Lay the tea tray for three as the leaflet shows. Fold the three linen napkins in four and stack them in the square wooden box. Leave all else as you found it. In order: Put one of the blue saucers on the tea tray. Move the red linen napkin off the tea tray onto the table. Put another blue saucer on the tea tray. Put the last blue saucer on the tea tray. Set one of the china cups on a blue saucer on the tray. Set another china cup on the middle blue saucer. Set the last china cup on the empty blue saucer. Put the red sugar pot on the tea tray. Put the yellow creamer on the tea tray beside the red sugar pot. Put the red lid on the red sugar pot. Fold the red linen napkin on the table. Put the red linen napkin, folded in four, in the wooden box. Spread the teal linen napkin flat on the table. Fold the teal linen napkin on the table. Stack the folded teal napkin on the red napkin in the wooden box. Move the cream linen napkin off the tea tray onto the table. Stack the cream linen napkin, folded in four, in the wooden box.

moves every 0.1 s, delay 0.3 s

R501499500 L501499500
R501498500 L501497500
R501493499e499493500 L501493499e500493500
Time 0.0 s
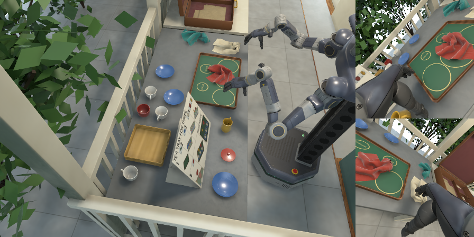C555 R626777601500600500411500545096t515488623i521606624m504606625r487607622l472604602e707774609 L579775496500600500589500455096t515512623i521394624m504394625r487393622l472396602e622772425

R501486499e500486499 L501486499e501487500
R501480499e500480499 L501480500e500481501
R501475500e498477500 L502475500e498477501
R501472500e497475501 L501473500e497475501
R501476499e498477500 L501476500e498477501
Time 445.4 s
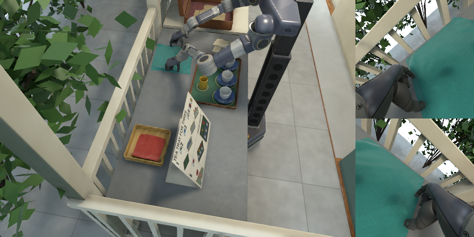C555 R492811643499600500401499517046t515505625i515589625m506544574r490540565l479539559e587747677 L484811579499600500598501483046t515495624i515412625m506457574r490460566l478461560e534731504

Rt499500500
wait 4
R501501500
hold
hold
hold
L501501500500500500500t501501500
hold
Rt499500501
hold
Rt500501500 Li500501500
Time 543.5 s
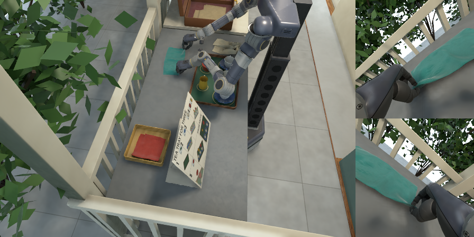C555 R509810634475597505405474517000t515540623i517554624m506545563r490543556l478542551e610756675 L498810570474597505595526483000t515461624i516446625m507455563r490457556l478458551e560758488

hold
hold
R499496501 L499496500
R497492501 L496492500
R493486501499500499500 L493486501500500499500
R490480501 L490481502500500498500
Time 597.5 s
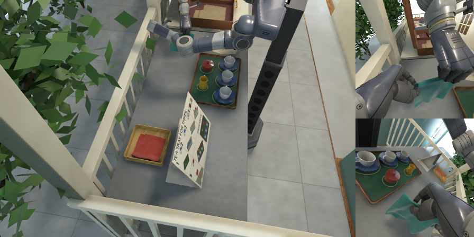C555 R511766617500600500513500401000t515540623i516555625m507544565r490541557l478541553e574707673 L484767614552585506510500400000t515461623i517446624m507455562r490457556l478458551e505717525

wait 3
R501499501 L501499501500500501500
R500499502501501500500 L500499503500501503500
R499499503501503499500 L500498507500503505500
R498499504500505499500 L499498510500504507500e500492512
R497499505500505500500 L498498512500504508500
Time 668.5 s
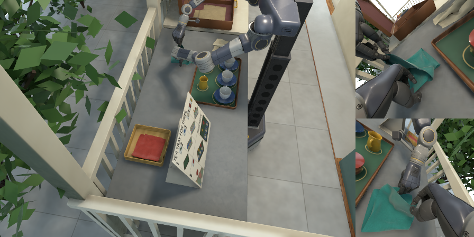C555 R498788620500600500449500414000t515540623i518551624m507545563r490543555l478542550e567701681 L500811596500600506486506401011t516472623i516434624m506457570r490460562l479461556e531729508

L502500501t500501500i500498500m500499501r500500501l500500501
L502500502t500497500i500503500l500500499
L501499502t501493499i501506499m500500497r500500497l500500498
L501499502t501492498i501508498m500500497
Lt501493498i501507498m500500497l501500497
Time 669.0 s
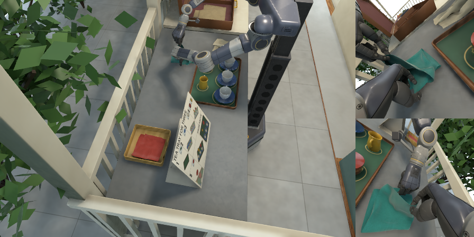C555 R498788620500600500449500414000t515540623i518551624m507545563r490543555l478542550e567701681 L501811597500600506486506401011t515471624i516434625m506456573r490460565l479461559e531729509

Lt500495499i500505499m500500497r500500497
L501500499m500500497l501499498
Lm500500497r500500497l500500498
Lt500498500i500502500m500500497r499500497l500500498
Lt500497500i500502500m500500497l500500498
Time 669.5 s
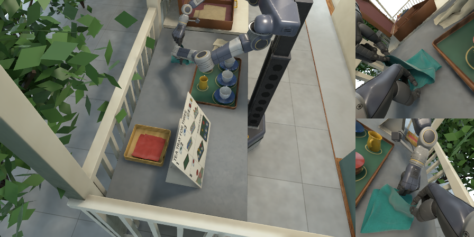C555 R498788620500600500449500414000t515540623i518551624m507545563r490543555l478542550e567701681 L501811598500600506486506401000t516463622i517443623m506456569r491460561l479461555e531730510

Li500502500m500500497r500499498l500499498
Lt500497499i501503499m500499498
Lt500496499i501504499l500499499
Lm500499499r499499499l500499499
hold
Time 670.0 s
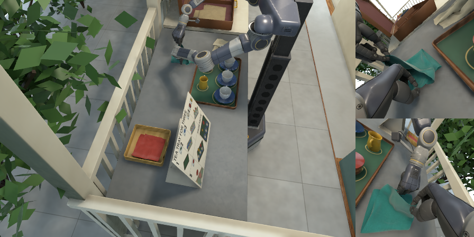C555 R498788620500600500449500414000t515540623i518551624m507545563r490543555l478542550e567701681 L501811598500600506486506401000t516460622i517444623m507456564r490459557l479460552e531730510

Lr499499499l500499499
Li500504499r500498499
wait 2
Lt500496499i501504499
hold
R502499500 L501497499i501505499
R502498501 L501494499500499500500t500495499
R503496503500501500500 L501488498500497500500e497489495
R504495503500502500500 L502483497500496500500t500494498i500506498e496485493
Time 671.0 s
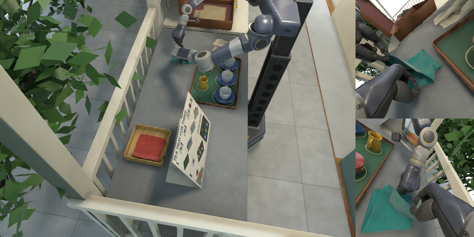C555 R498788620500600500449500414000t515540623i518551624m507545563r490543555l478542550e568701681 L501811598500600506487506401000t516460623i517445624m507455563r490457556l478458551e531729509

R505493504500503500500 L502480496500495500500e497484490
R505492505500504500500 L501479496500494500500t500494498e497482490
R505490507500506501500 L500479494500492500500i501506498
R505489508500507501500 L500479493500489500500
R506489508500508500500 L500479493499488500500
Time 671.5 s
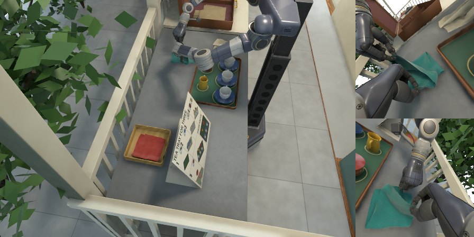C555 R500785622500600500445500417000t515540623i518551624m507545563r490543555l478542550e570698683 L501802596499600506495506400000t516460623i516445624m507455563r490457556l478458551e529721505

R506488509499508500500 L501479493499488500500
R506488509499508501500 L501480493500488500500
R505489508500508500500e504494502 L501482493500489500500e498467501
R504491505500506500500e503485499 L500486494499492500500
R504494504500504500500e501485497 L500491497499494500500
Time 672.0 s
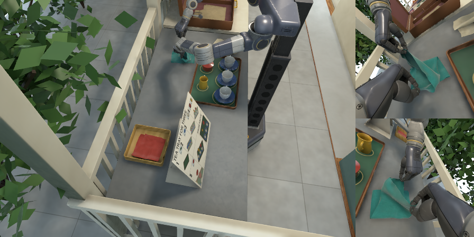C555 R503779627499600499432499427000t515540623i518551624m507545563r490543555l478542550e575690686 L500790592498600505519505402000t516460623i516445624m507455563r490457556l478458551e528705500

Re499496498 L501495498500497500500
hold
hold
hold
hold
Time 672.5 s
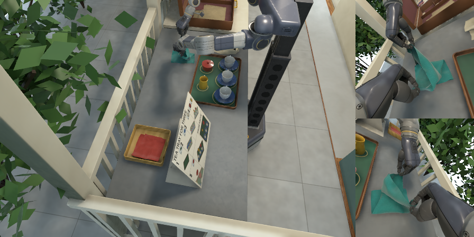C555 R504777629499600499428499430000t515540623i518551624m507545563r490543555l478542550e576685685 L500787591498600504526504404000t516460623i516445624m507455563r490457556l478458551e528695501

hold
R501499499
R501499498
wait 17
L502500500e501515494
Le503526487
Le505533487
